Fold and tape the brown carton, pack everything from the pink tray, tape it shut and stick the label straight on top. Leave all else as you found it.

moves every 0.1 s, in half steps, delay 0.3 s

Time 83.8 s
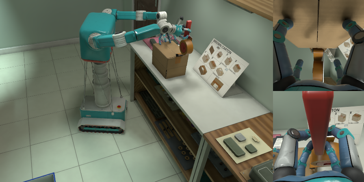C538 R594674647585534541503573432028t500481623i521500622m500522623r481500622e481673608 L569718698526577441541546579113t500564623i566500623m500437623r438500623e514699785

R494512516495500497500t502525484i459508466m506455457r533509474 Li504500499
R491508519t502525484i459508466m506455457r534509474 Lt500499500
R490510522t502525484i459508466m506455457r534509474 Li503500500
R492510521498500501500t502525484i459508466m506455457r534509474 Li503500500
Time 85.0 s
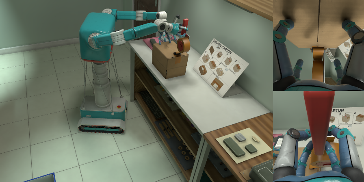C538 R590676655585534540504572430027t500481623i521500622m500522623r481500622e478670608 L568718698526577442541546579109t500562623i564500622m500439623r440500623e514699785

R478508557493500498500t502525484i459508466m506455457r533510474 Lt500495500i485500501m500512500r512500500
R480508552t502525484i459508466m506455457r533510474 Lt500497500i486500501m500511500r506500500
R481508548496500501500t502525484i459508466m506455457r533510474 L501506496t500497500i494500500m500505500r505500500
R488508529496500501500t502525484i459508466m506455457r533510475 L499482496498500499500t500495500i495500500m500504500r505500500
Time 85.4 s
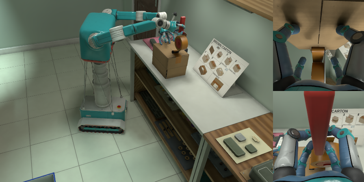C538 R585675667586534539506568427027t500481623i521500622m500522623r481500622e476663611 L569720698527577442541545579081t500549623i547500623m500454623r455500623e514700785

Rt502525484i459508466m506455457r533510475 L496458495495498497500t500493501i497500500r504500500
Rt502525484i459508466m506455457r533510475 L486456489489492491500t500489499i479500496m500521496r520500496
Rt502525484i459508466m506455457r533510475 L473476487483484484500t500475494i462500485m500539485r538500485
Rt502525484i459508466m506455457r533510475 L469492488480480481500t500499500i503500500m500498500r497500500
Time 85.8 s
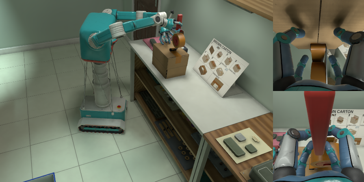C538 R583675672586534539506568427027t500481623i521500622m500522623r481500622e475660613 L568715697530575441541546579069t500542623i540500623m500460623r460500623e514698785

Rt502525484i459508466m506455457r533510475 L466496485478480482500r485500504
Rt502525484i459508466m506455457r533510475 L466496483478482482500t500512503
Rt502525484i459508466m506455457r533510475 L466496483480482481500i511500502
Rt502525484i459508466m506455457r533510475 L466498483480480483500
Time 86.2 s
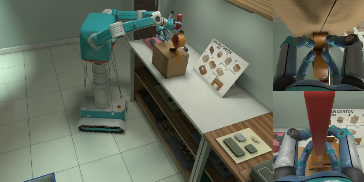C538 R583675672586534539506568427027t500481623i521500622m500522623r481500622e475660613 L563713694546562437537552577050t500535622i529500621m500472621r471500621e515702793

Rt502525484i459508466m506455457r533510475 L468498483478480484500
Rt502525484i459508466m506455457r533510475 L476500484478480482500
Rt502525484i459508466m506455457r533510475 L488506487480480481500
Rt502525484i459508466m506455457r533510475 L495508489480480481500
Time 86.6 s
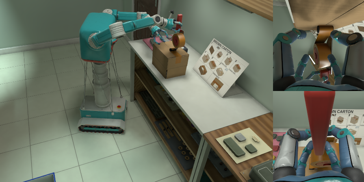C538 R583675672586534539506568427027t500481623i521500622m500522623r481500622e475660613 L556712690564542436533560573065t500539623i540500623m500461623r461500623e515707795

Rt502525484i459508465m506455457r533510475 L498510488479480479500
Rt502525484i459508465m506455457r533510475 L500512487479480479500
Rt502525484i459508465m506455457r533510475 L499516490480482481500
Rt502525484i459508465m506455457r533510475 L498524492486488488500e488538483
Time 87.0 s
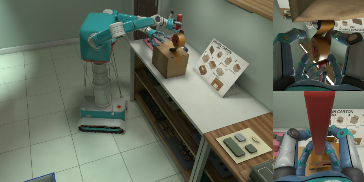C538 R583675672586534539506568427027t500481623i521500622m500522623r481500622e475660613 L555714688577525441531566568065t500539623i540500623m500461623r461500623e514717791

Rt502525484i459508465m506455457r533510475 L499532496494492493500e491528492
Rt502525484i459508465m506455457r533510475 L499524498e495518497
Rt502526484i459508465m506455457r533510475
Rt502526484i459508465m506455457r533510475 Lt500504500
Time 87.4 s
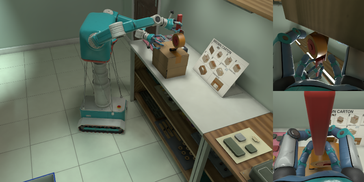C538 R583675672586534539506568427027t500481623i521500622m500522623r481500622e475660613 L555718687584510447532570564064t500539623i540500623m500461623r461500623e512725787

Rt502526484i459508465m506455457r533510475 L504518499496500501500
Rt502526484i459508465m506455457r533510475 Lt500505499
Rt502526484i459508465m506455457r533510475
Rt502526484i459508466m506455458r533510476 Lt500506499
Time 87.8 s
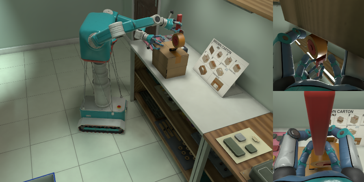C538 R582675672586534539506567426027t500481623i521500622m500522623r481500622e475660613 L555718687584511447532568565062t500537623i540500623m500461623r461500623e512725786

R507516496t502526484i459508466m506455458r533510476 Lt500507500
R508524498t502526484i459508466m506455458r533510476 L504520501
R500526515496502501500t502525484i458508465m506455457r533510475 Lt500507500
R490524536t502526484i458508465m506455458r533510475 Lt500507500
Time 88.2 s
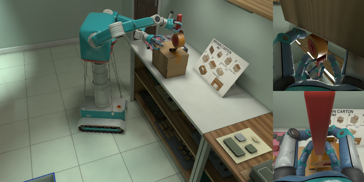C538 R583675672586534539506568427027t500482623i521500622m500522623r481500622e476660613 L555718687584511447532568566063t500537623i540500623m500461623r461500623e512725786

R486524550494500502500t502526484i458508465m506455458r533510475e506484521
R486522550t502526484i458508465m506455458r533510476e507484523
R485522553492502502500t502526484i458508465m506455458r533510476 Lt500507499
R482520558490502501500t502526484i458508465m506455458r533510476
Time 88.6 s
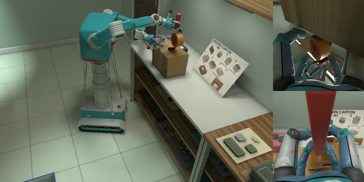C538 R579675680586533538508567426027t500481623i521500623m500522623r481500622e476657616 L554718686584511447533568566065t500539623i540500623m500461623r461500623e512725786

R479520563487500498500t502526484i458508465m506455458r533510476
R476518572485500498500t502526484i458508465m506455458r533510476
R474518575485502498500t502526484i458508465m506455458r533510476
R473518577484502496500t502526484i458508464m506455458r533510476e517480549
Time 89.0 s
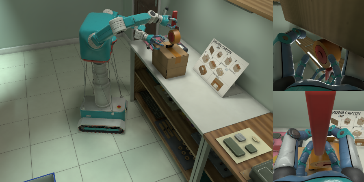C538 R574675691587533537509563423027t500481623i521500623m500522623r481500622e477654621 L554718686584511447533568566065t500539623i540500623m500461623r461500623e512725786

R473520575484500496500t502526484i458507464m506455458r533510476e514478554
R473520577487500498500t502526484i457507462m506455458r533510476e515482558
R473520577487500498500t502526484i456507460m506455458r533510476e517484562
R473520577487500498500t502526483i456507459m506455458r533510475e513484565
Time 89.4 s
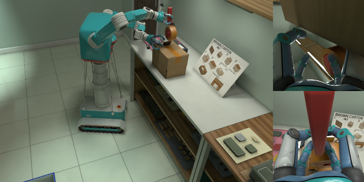C538 R566675709589533532511552416027t500481623i521500622m500522623r481500622e479649631 L554718686584511447533568566065t500540623i540500623m500461623r461500623e512725786

R474522573484500496500t502526483i456507460m506455458r533510476
R477526568479502494500t502526483i457507460m506455458r533510475
R477530563477502494500t502527483i457507459m506455458r533510475
R479532561477500494500t502527483i456506459m506456459r533510476
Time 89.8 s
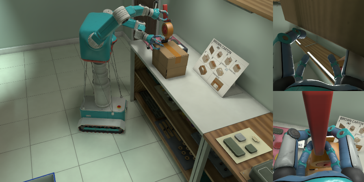C538 R561676723590532529513542410028t500481623i520500622m500522623r480500622e481645644 L554718686584511447533568566065t500540623i540500623m500461623r461500623e512725786

R477536563477500492500t502527483i457506460m506456459r533510476e500494577
R477540563477502492500t502527482i458507461m506456458r533510475e498496584
R477542561479502494500t502527482i457507460m506455458r533509475e500504582
R482532551478502490500t502527483i459507466m505454452r534509475e497508574
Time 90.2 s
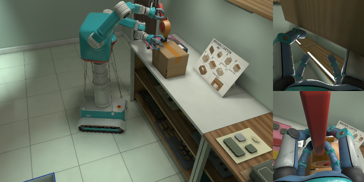C538 R554680739594528521516518403028t500481623i520500622m500522623r480500622e481642660 L554718686584511447532568566066t500540623i540500623m500461623r461500623e512725786

R483510541476500489500t502527483i460507466m506456458r534509475e489502560
R486494529476500490500t502527483i459507466m506456459r534509475e484496544 Lt500506500
R490496524483500493500t502527483i459507466m506456459r534509475e488500535
R492510521t502527483i459507466m506456458r534509475e496506528
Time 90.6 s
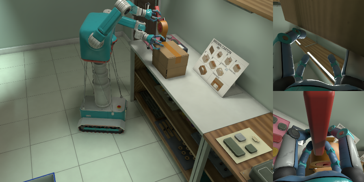C538 R550687748595526516516502401027t500481623i520500622m500521623r480500622e480643676 L555718686584511447532568566066t500540623i540500623m500461623r461500623e512725786

R496518514t502527483i459507466m506456458r534509475
R499518504t502527483i459507466m506456458r534509475
R504514493495500497500t502527483i459507466m506456458r534509475 Lt500505499
R506510486491500497500t502527483i459507466m506456458r534509475
